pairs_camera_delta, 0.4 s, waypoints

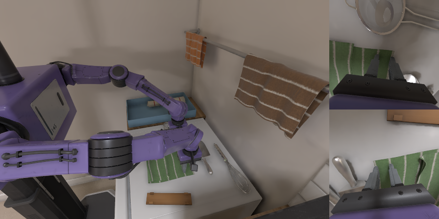R 108 274 706, 2 82 57, -97 14 -17, 29. L 72 168 861, 3 82 57, 98 -14 17, 29. Base. Camera 644, -2 -82 -57

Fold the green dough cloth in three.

R: position x=+1 y=+3 z=+2 rotation rx=+0.0 ry=+0.1 rz=-0.1 grip=-3 | L: position x=+1 y=+3 z=+2 rotation rx=+0.0 ry=+0.1 rz=+0.0 grip=-3 | base forward=+0 left=+0 turn_left=+0.0
